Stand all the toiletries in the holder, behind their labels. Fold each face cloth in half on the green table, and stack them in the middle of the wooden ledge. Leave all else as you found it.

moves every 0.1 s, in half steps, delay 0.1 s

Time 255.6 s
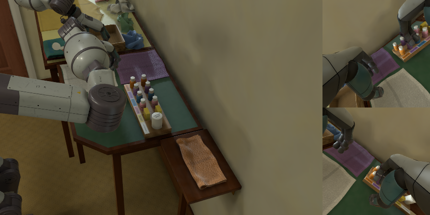C542 R442739576501600500589499546044t522526653i530590655m506590654e463687457 L428739618501600501402502481044t521474653i530410655m506410654e295676658

R446574567501498504500e472546575 L446574569496498503500
R452584558500498502500e469550563 L450582560499498504500
R460586546500498502500e470548546 L462586548499498504500
R468588535500498502500e472548534 L468588537
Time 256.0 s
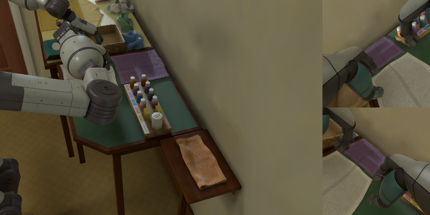C542 R433753587499600499589501547044t522526653i530590655m506590654e459694468 L419753630499600500402499480044t521474653i530410655m506410654e288667658

R478580523e476542521 L480580524
R487570515e480536512 L485570517
R491556508e485530505 L491558508
R496548503e488524500 L495546505
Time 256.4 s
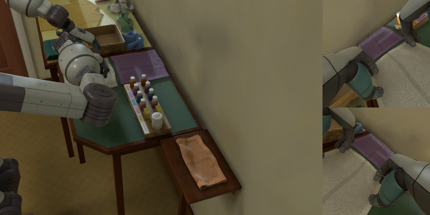C542 R429770592498600499588502547044t522526653i530590655m506590654e453704474 L415770635498600499402498479044t521474653i530410655m506410654e287670658

R500532502 L498532500
R500522500 L500520500
R498512500 L500510500
hold
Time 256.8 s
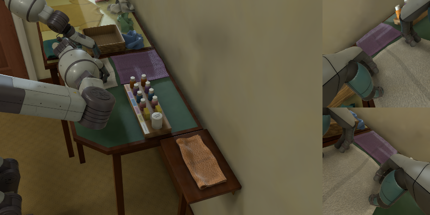C542 R428775592498600499588502547044t522526653i530590655m506590654e451706474 L415774635498600499402498479044t521474653i530410655m506410654e288673657

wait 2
L500502500
R500502500
R500504500 L500504502
R500508500 L500506502
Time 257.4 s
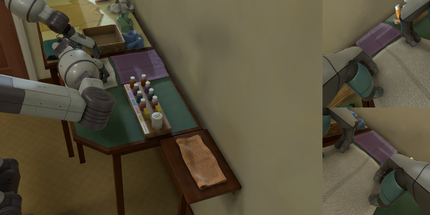C542 R428775592498600499588502547044t522526653i530590655m506590654e451706474 L415775635498600500402498479044t521474653i530410655m506410654e288673657

R500508500 L500508500
R500508500 L500508500
hold
R500504500 L500504500
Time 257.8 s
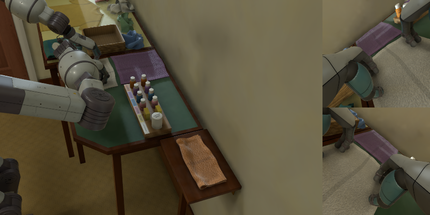C542 R428776592498600499588502547044t522526653i530590655m506590654e451707474 L415776635498600500402498479044t521474653i530410655m506410654e288674657

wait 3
Ri500501500 L500502500
R500502500
hold
L500502500
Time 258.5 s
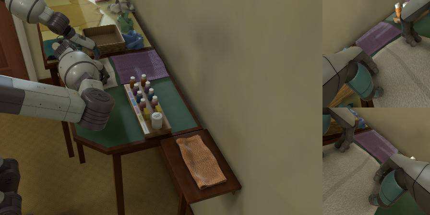C542 R428777592498600499588502547044t522526653i530590655m506590654e451707474 L415776635498600500402498479044t521474653i530410655m506410654e288675657

hold
Rm500501500
hold
Rt500503500i500497500m500497500 Lt500497500i500503500m500503500
Rt500505500i500495500m500495500 Lt500495500i500505500m500505500
hold
Rt499504500i500494500m500495500 Lt500495500i500505500m500505500
Rt499504500i500494500m500495500 Lt500495500i500505500m500505500
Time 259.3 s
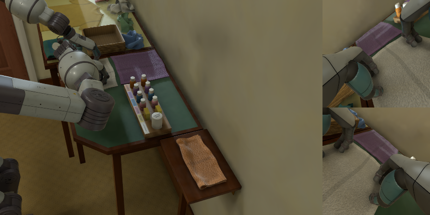C542 R429777592498600499588502547037t522529653i530587655m506587654e451707474 L415777635498600500402498479038t521471653i530413655m506413655e288675657

Rt500504500i500494500m500495500 Lt500495500i500505500m500505500
Rt500504500i500493500m500495500 Lt500495500i500506500m500506500
Rt500504500i500493500m500495500 Lt500495500i500506500m500506500
Rt500504500i500492499m500495500 Lt500495500i500506500m500506500
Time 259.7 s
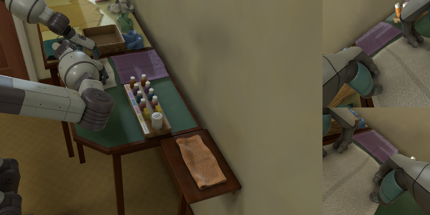C542 R428777592498600499588502547027t521534653i530581655m506581655e451707474 L415777635498600500402498479027t521465654i530419655m506418655e288675657

Rt500505500i500491499m500494500 Lt500495499i500507499m500507499
Rt500505500i500492499m500494500 Lt500494499i500507499m500507499
Rt500505500i500493500m500494500 Li500507499m500507499
Rt500505500i500493500m500494500 Lt500496500i500505500m500506500
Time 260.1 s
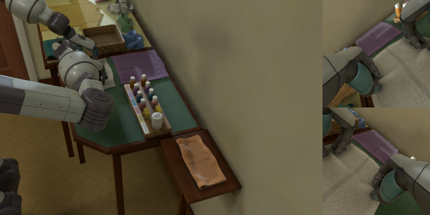C542 R428777592498600499588502547017t522538653i530574655m506576655e451707474 L415777635498600500402498479016t521461653i530425655m506424655e288675657

Rt500505500i500493500m500494500 Lt500497500i500504500m500506500
Rt500506500i500491499m500494500 Lt500496500i500505500m500506500
Rt500506499i500490498m500493499 Lt500495500i500506500m500507499
Rt500506499m500493499 Lt500495500i500506500m500507499
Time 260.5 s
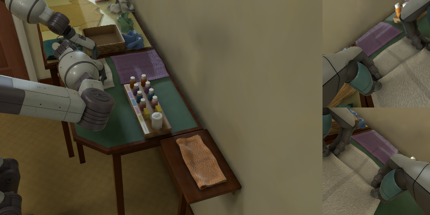C542 R429777592498600499588502547006t522543654i530569656m506570656e451707474 L415777635498600500402498479007t521458653i530430655m506429655e288675657

Rt499507500i499495499m500493499 Lt500495500i500506500m500507499
Rt500505499i499495499m500498499 Lt500494500i500507499m500506500
Rt500512496i499489496m500496497 Lt500493499m500506499
Rt501520493i499484494m500492496 Lt500492498i499507498m501503499
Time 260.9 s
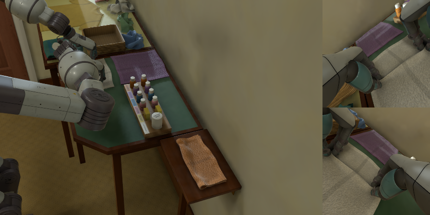C542 R428777592498600499588502547000t522544655i530565656m506565655e451707474 L415776635498600500402498479000t522455655i530434656m505436656e288675657

Rt502524492i499484494 Lt501484495i499512496m501506497
Lt502478493i499516494m501508496
Rt502524492 Lt502477492i499517494m501509496
Rm501496498
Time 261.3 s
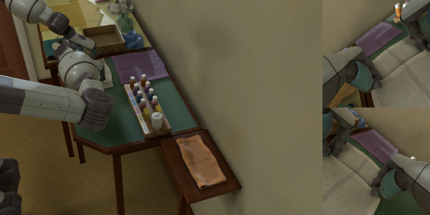C542 R428777592498600499588502547000t521544654i531562655m505560653e451707474 L415776635498600500402498479000t522455655i531436656m506437655e288675657

hold
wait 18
R502498500t502520494i498489496m500498499 L500500500t501480493i498512495m500505497
R502496500t501508496i499504500m500508500 L500498500t500492496i499500499m500495498
R500494498t500495498i499514500m500517501 L498496500t499506498i500487500m500485499
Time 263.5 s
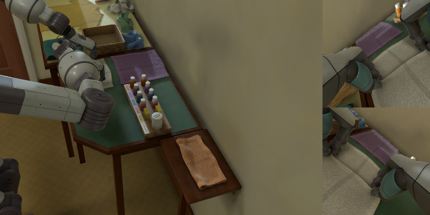C542 R428776592498600499588502547000t521544654i531562655m506561654e451707473 L415776635498600500402498479000t522455654i530437655m506438655e288674657

R498494498t500490499i499514499m500514500 L498494498t500510499i500487499m500486500
R496496499t500487500i499518498m500515501 L496494499t500512500i500481499m500485501
R494498499t500492501i500512499 L493496497t500508500i500487499
R491500498i500506500 L493500497t500503500i500494500
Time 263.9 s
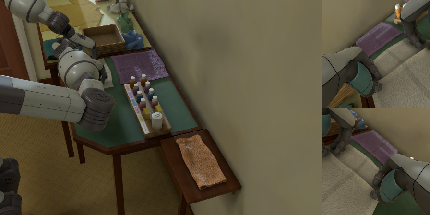C542 R428775592498600499588502547023t521535653i529579654m506579654e451707473 L414775635498600500402498479024t521465653i530421654m506421655e287673657

R491500498 L493500497
R493502497 L494502499
R496504499 L494504499t500499500
R496506499 L498506498
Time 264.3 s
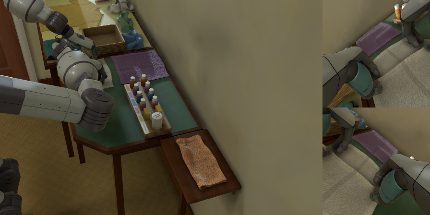C542 R427775591498600499588502547028t521534653i530582654m506582654e451708473 L413775634498600500402498479028t521467653i530418654m506418655e287672657

R498506500 L500506498
R500506500e502496502 L500506500
L500506500
R500502500
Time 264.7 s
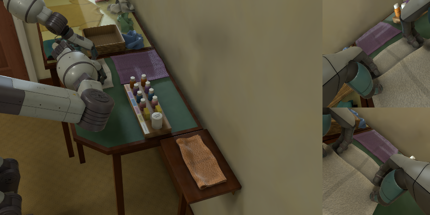C542 R426777591498600499588502547028t521534653i530582654m506582654e451707474 L413776634498600500402498479027t521466653i530418654m506418655e287673657

R500502500t500501500i500500501
Rm500499500
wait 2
R498502498498500502500t500505500i500496500m500497500 L498502500t500497500i500502500m500504500
R495502497t500506500i500494500m500495500 L494502499500500502500t500496500i500504500m500505500
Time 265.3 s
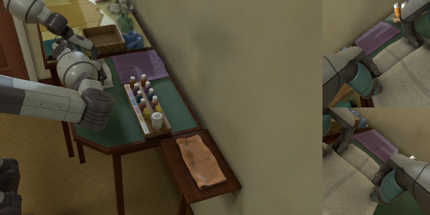C542 R426777591498600499588502547027t521534654i530582655m506582654e451708474 L413777634498600500402498479027t521466653i530418654m506418655e287673657

R495502497t500506500i500493500m500495500 L494502499498500502500t500496500
R493502497498500502500t500506500i500492499m500495500 L494502499498500502500t500496500i500504500m500506499
R493502497499500504500t500506500i500491499m500494500 L494502499498500502500t500496500i500505500m500506500
R493502497499500504500t500506500i500492499m500494500 L492502500499500504500t500496500i500505500
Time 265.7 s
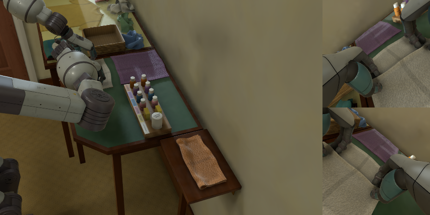C542 R425776591496600498588504547013t521542654i530575655m506576655e451708473 L412777634497600499402497479017t522460653i530422655m506424655e287672657

R493502495499500504500t500506500i500493500m500494500 L494502499499500504500t500496500i500506500m500505500
R493502495499500504500t500506499i500493499m500494499 L494502499499500504500t500496500i500506499m500506499
R495504497499500504500t500507499i500492499m500493499 L494502499499500504500t500496500i500507499m500506499
R498504498t499507499i500492499m500493499 L494502499499500504500t500496500i500507499m500506499
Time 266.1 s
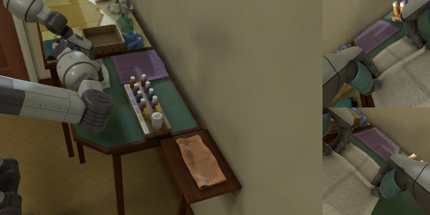C542 R424776590494600498588506547004t522546654i530570656m505572656e451708473 L410776634495600498402494480007t522456653i530427655m506429655e287671657

R498504498498500502500t500505498i500495498m500497498 Lt500496500i500505500m500505500
Rt500513496i499490496m501494497 Lt500495500i500505500m500505500
R498504498t501521493i499485494m501491496 Lt500494500i500506500m500506500
Rt501522492i499483494m501490496 Lt500493499i500507499m500502499
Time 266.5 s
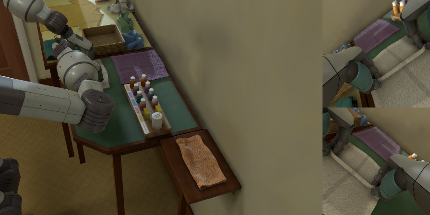C542 R424776590493600498588507547003t522547654i530569656m506570655e451708473 L410776633494600498402494480003t522455654i530430655m506432656e287671657

Lt500496499i500505499m500503499
Lt500488496i500509497m500506497
Lt501482494i499513495m500509497
Lt502477492i499516494m500510496
Lm501509496
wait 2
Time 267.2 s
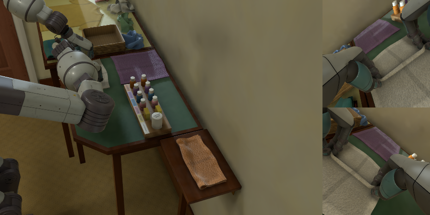C542 R424776590493600498588507547002t522547654i530568656m506570655e451708473 L410776633494600498402494480000t522453654i530432656m505435655e287671657

Lt501478492
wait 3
R498502498 L498502500
R498500498 L498500500
R500496500 L498496500
R500492500500500498500 L498492500
R502488500 L498488500500500498500
R502484500501500496500 L498484498
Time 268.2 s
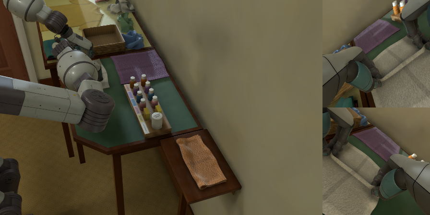C542 R424776590493600498588507547002t522547654i530568656m506569655e451708473 L410776633494600498402493480000t522453654i530433656m506435655e286671658

R504480499 L496480499502498498500
R502478500501500496500e507484505 L498478498501498496500
R502478500501500496500 L498476500501500496500
R500476502501500494500 L498476500501500496500
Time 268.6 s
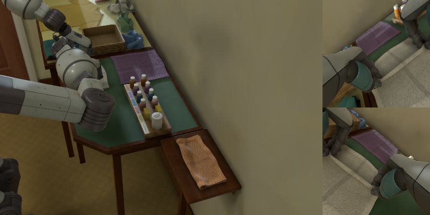C542 R425771590496600499588504547002t522547654i530568656m506569655e452705473 L409771633496600498402496479000t522453654i530433656m506435655e285666658

R500476500501500494500 L498476500501500496500
R500476500501500494500 L500478498503500493500
R500478500501500496500 L500478500503500493500
R500478500501500496500t501522493 L500476500
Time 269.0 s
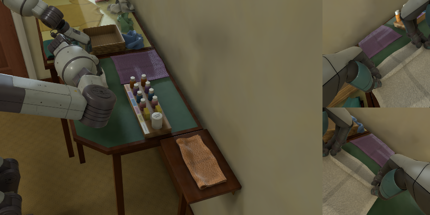C542 R425767590500600500588500547001t522547654i530568656m506569655e453704474 L409767633500600500402500479000t522453654i530432656m506435655e284661658

R500478500501500496500 L500478500501500496500
R500482500501500496500 L500482500501502496500
R500486500501500496500e505488503 L498488502501502496500
R500490500501500496500e505488503 L500490500
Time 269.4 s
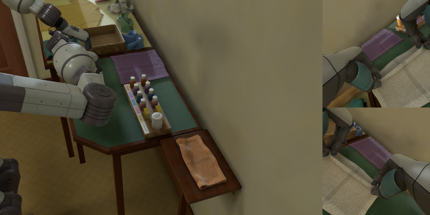C542 R425763590503600501588497547001t522547654i530568656m506570656e453702474 L410763633503600501402503479000t522453654i530432656m506435655e283658658

R500492500 L500492500502500498500
R500496500
hold
hold
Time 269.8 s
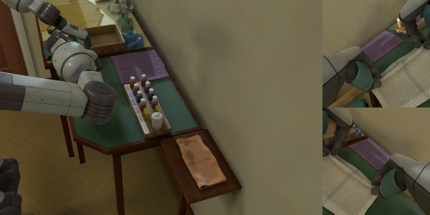C542 R425761591505600501588495547001t522547654i530568656m506570656e454701475 L410761633504600502402505479000t522453654i530432656m506435655e282656658

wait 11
R500496498 L500496500
R500494498 L500492500
R500488500502500498500 L500486500500500498500
R500482500501500496500 L498482500
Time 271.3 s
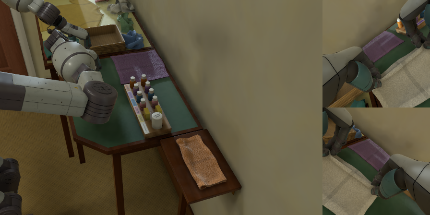C542 R425760590504600501588495547001t522547654i530568656m506570656e454701475 L410760633504600502402505479000t522453654i530432656m506435655e282656658

R498474500501500496500 L498476500501500496500
R498470498501500496500 L500470498503500495500
R498464498501500496500e509478504 L499464496503500493500
R499458496503500493500 L500456498503500493500
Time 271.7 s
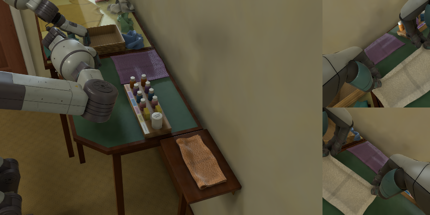C542 R425755590508600503588492547001t522547654i530568656m506570656e455698476 L410755633507600503403508479000t522453654i530432656m506435655e281650657

R499450496503500493500 L499450496501500494500
R501448494502500491500 L499446494503500493500
R506444487502500489500e513468495 L505446485502500491500
R512448475504500489500e517464484 L512446475504500489500
